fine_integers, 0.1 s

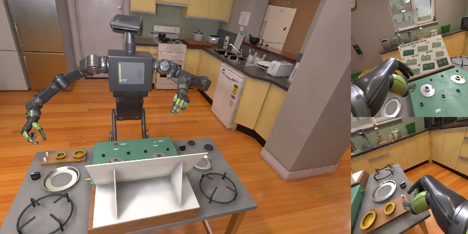R 368 -492 108, 50 59 -63, 77 -64 1, 14, tips 15 26 125, 15 67 125, 7 44 74, -10 40 66, -21 39 59. L 440 197 296, 35 -46 -81, -93 -4 -38, 21, tips 15 -29 125, 23 -65 126, 6 -65 125, -10 -40 66, -21 -39 60. Camera 1334 -94 799, -82 28 -50, 26 96 11
36786,-49225,10790,-23190,-10880,-11043,1404,1507,2598,12458,1519,6654,12520,656,4350,7445,-962,4023,6559,-2086,3907,5921,43991,19719,29596,20185,-21293,9317,2142,1507,-2862,12451,2345,-6513,12555,604,-6495,12541,-984,-4025,6622,-2148,-3941,5969

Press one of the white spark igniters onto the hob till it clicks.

36760,-49237,10821,-23195,-10882,-11027,1361,1472,2653,12384,1496,6694,12524,645,4328,7360,-967,4033,6595,-2061,3907,5908,44836,22960,25670,20949,-21807,8667,2131,1520,-2847,12453,2377,-6579,12510,603,-6512,12548,-992,-4059,6642,-2090,-3941,5892
